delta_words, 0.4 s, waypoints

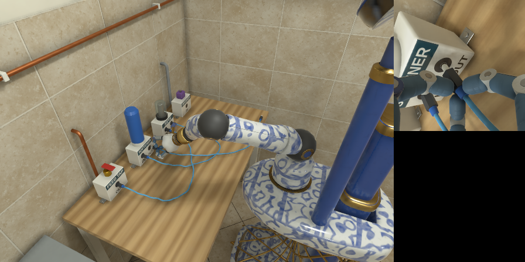R -223 852 930, -71 64 30, 58 77 -25, 12, tips 0 -15 131, 14 5 132, -12 4 132. Camera 907, -2 63 78, 100 3 0

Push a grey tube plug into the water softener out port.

R left 5 down 3 near 2 tipaway 0 close 12t500500499i494498496m505498497
